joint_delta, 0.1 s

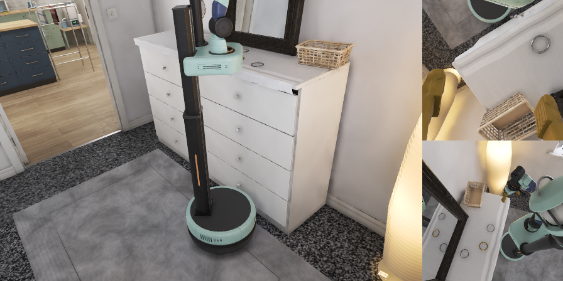R joints -24 5 62 0 113 24, 265 91 1350, 0 0 -100, 0 100 0, 100. Torso joints 889. Camera 175 -1303 1495, -13 84 -52, 99 10 -7

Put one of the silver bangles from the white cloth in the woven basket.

R501499502500499499494
